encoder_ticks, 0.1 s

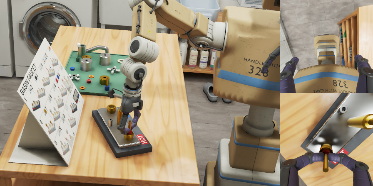R joints -32 134 5 103 -46 26 -28, 354 -491 925, 1 0 -100, -93 38 -1, 5, tips 0 -11 127, 0 10 128. L joints 165 -13 -120 81 -41 77 -70, 283 -7 1186, 0 0 -100, 0 -100 0, 126, tips 0 75 146, 0 -74 147. Torso joints 468. Base. Camera 1666 -344 1810, -87 -8 -48, -13 99 8
1680,3570,2105,3216,1528,2346,1726,5,0,-11,127,0,10,128,3924,1905,688,2968,1580,2923,1257,126,0,75,146,0,-74,147,468,0,0,2048

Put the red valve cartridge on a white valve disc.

1682,3573,2104,3214,1526,2352,1725,0,0,-7,127,0,3,126,3925,1904,687,2966,1580,2925,1256,126,0,75,146,0,-74,147,468,0,0,2048
